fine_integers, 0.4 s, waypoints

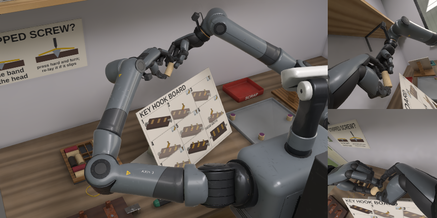R 617 75 1113, -39 64 -67, 92 22 -33, 12, tips 16 26 123, 25 65 125, 6 45 64, -14 43 56. L 609 106 1111, 13 -68 -72, -53 57 -63, 29, tips 17 -15 124, 26 -77 125, 6 -44 75, -13 -40 66. Base. Camera -441 627 1793, 72 -35 -60, -43 -90 1
61745,7494,111271,-15623,-17109,-2861,1226,1637,2625,12309,2512,6483,12503,560,4520,6365,-1354,4262,5621,60867,10577,111057,8571,-27039,11314,2885,1657,-1490,12368,2624,-7668,12517,560,-4382,7493,-1310,-4009,6611,0,0,0

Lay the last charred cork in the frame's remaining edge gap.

61062,1952,112128,-14897,-18625,-2727,1951,1637,2125,12309,2512,7083,12503,560,4318,7112,-1351,4031,6266,60943,14496,111967,10001,-26862,10644,1301,1760,-2703,12246,2524,-6568,12317,560,-4387,6964,-1316,-4013,6083,3,-5,0
